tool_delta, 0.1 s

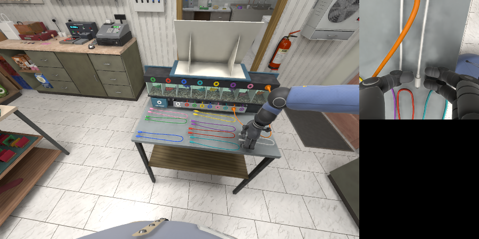R 391 702 474, -4 99 12, -16 11 -98, 21, tips 0 -22 158, 15 21 160, -15 21 160. Base. Camera 708, 0 73 68, 100 1 0

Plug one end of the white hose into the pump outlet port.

R500500500500500500498t500503500i500497500m500497500 B500500500
